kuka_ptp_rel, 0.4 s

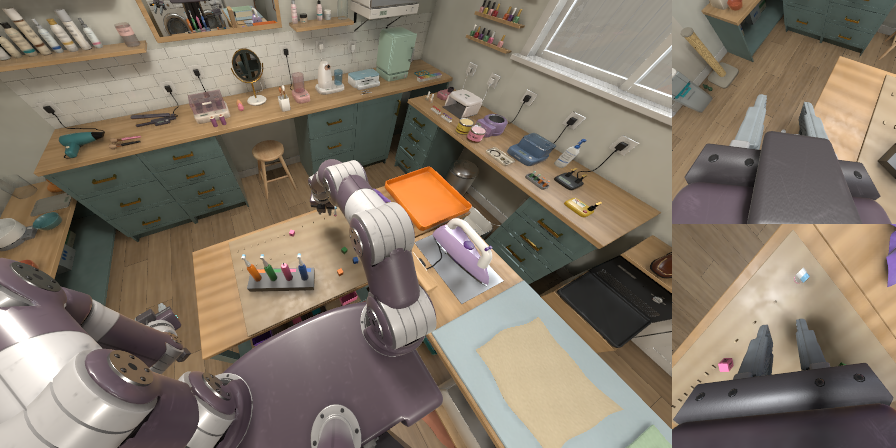R joints 3 45 41 52 -14 31 -139, 583 -246 114, 19 -13 -97, -55 -84 1, 32. L joints 30 13 52 128 1 -68 -15, 366 365 216, 71 42 -57, 36 -91 -22, 44. Torso joints 861. Base. Camera 9 -30 867, 53 -25 -81, -42 -91 0

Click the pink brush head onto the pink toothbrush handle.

R: PTP_REL {A1 5.33, A2 6.65, A3 -1.50, A4 -8.27, A5 -2.18, A6 -1.56, A7 -1.46}
L: PTP_REL {A1 0.16, A2 0.68, A3 -1.78, A4 1.38, A5 -0.16, A6 -0.30, A7 -0.01}
SET_torso({t1 -2.7})
